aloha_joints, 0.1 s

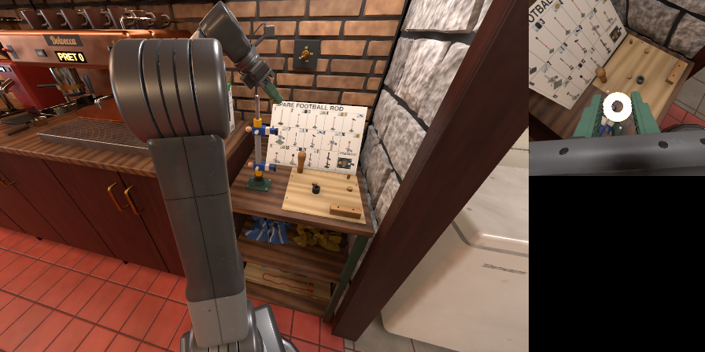R joints 9 20 59 -39 90 72, 515 -262 364, 5 -64 -77, -100 -9 0, 33. Torso joints 281. Base. Camera -86 -28 530, 77 -25 -59, -31 -95 0
[0.151, 0.348, 1.023, -0.672, 1.576, 1.261, 0.30, 0.281, 0.000, 0.000, 0.000]

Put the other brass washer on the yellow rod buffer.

[0.083, 0.419, 0.867, -0.695, 1.667, 1.247, 0.21, 0.280, 0.000, 0.000, 0.000]
